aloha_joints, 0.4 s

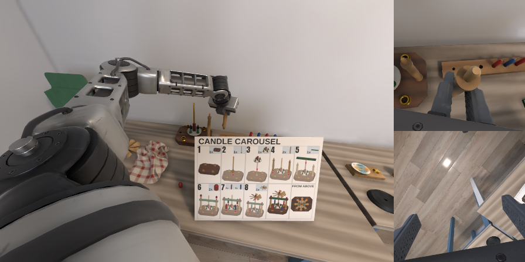R joints 159 63 -117 108 -50 114 -133, 300 -300 487, 0 0 -100, 0 100 0, 110. L joints 99 67 -108 95 57 -57 -116, 570 426 231, 60 24 -76, 38 -92 0, 16. Torso joints 473. Base. Head 50 37. Camera 95 67 560, 51 61 -60, 77 -64 0
[1.727, 1.162, -1.892, 1.653, 0.989, -0.988, -2.023, 0.15, 2.777, 1.091, -2.048, 1.890, -0.868, 1.990, -2.321, 1.00, 0.473, 0.000, 0.000, 0.000, 0.878, 0.650]

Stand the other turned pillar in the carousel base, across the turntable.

[1.790, 1.456, -1.851, 1.853, 1.007, -1.068, -2.138, 0.00, 2.777, 1.090, -2.048, 1.890, -0.868, 1.990, -2.320, 1.00, 0.473, 0.000, 0.000, 0.000, 0.878, 0.650]
